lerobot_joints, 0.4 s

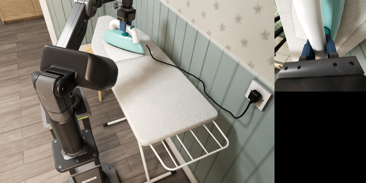R joints -45 51 52 3 86 107, 421 361 1002, -16 -8 -98, 88 44 -17, 29. Camera 37 -702 1599, 28 66 -70, 92 -39 0
{"j1.pos": -44.6, "j2.pos": 50.8, "j3.pos": 52.3, "j4.pos": 3.2, "j5.pos": 86.4, "j6.pos": 107.3, "grip.pos": 31}

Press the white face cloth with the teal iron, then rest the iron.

{"j1.pos": -43.3, "j2.pos": 48.6, "j3.pos": 53.2, "j4.pos": 2.7, "j5.pos": 88.0, "j6.pos": 104.4, "grip.pos": 0}
